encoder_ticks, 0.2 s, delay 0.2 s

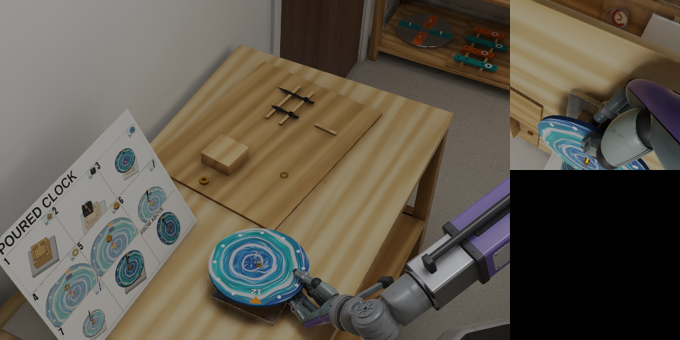R joints -46 68 74 -63 -71 -76, 571 240 65, 82 -56 9, 7 -7 -100, 4, tips 15 38 122, 22 59 122, 4 57 123, -13 55 119, -28 55 107. Torso joints 664. Base. Camera 390 1247 1369, 18 -69 -70, -96 -27 1
1524,2823,74,1336,1238,1180,4,15,38,122,22,59,122,4,57,123,-13,55,119,-28,55,107,664,0,0,2048

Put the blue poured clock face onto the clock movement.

1515,2830,62,1363,1242,1175,11,15,33,121,22,65,122,4,62,122,-13,60,119,-28,62,107,664,0,0,2048
